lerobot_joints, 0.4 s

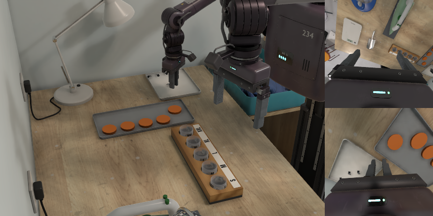R joints 80 124 -105 116 -67 -5 -32, 181 -534 888, 0 0 -100, 92 39 0, 19. L joints 144 6 -146 63 -85 67 121, 558 179 1269, 0 0 -100, 0 -100 0, 110. Torso joints 764. Base. Camera 1148 722 1774, -49 -68 -53, -81 59 -1
{"right_j1.pos": 80.2, "right_j2.pos": 124.0, "right_j3.pos": -104.8, "right_j4.pos": 116.0, "right_j5.pos": -66.7, "right_j6.pos": -4.8, "right_j7.pos": -32.4, "right_grip.pos": 17, "left_j1.pos": 144.3, "left_j2.pos": 5.6, "left_j3.pos": -146.4, "left_j4.pos": 63.3, "left_j5.pos": -84.7, "left_j6.pos": 67.0, "left_j7.pos": 121.5, "left_grip.pos": 100, "t1.pos": 764.1, "forward.pos": 0.0, "left.pos": 0.0, "turn_left.pos": 0.0}

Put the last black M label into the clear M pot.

{"right_j1.pos": 78.6, "right_j2.pos": 125.6, "right_j3.pos": -105.3, "right_j4.pos": 99.1, "right_j5.pos": -64.6, "right_j6.pos": 2.9, "right_j7.pos": -48.9, "right_grip.pos": 17, "left_j1.pos": 144.2, "left_j2.pos": 5.8, "left_j3.pos": -146.2, "left_j4.pos": 63.3, "left_j5.pos": -84.6, "left_j6.pos": 66.7, "left_j7.pos": 121.6, "left_grip.pos": 100, "t1.pos": 764.8, "forward.pos": 0.0, "left.pos": 0.0, "turn_left.pos": 0.0}
